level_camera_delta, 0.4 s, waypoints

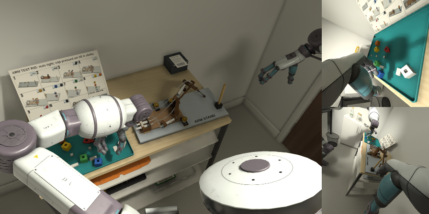R 605 793 903, -1 100 0, -100 -1 -1, 119, tips 21 -14 152, 30 130 154, 6 130 155. L -182 923 566, -5 89 -45, 99 -1 -12, 38, tips 21 -29 153, 33 -87 154, 9 -87 154. Base. Camera 1015, 3 75 67, 100 -4 0

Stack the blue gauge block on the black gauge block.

R500500500t500500500i500500500m500500500 L434512482500470500500t500500500m500500500 B500500500
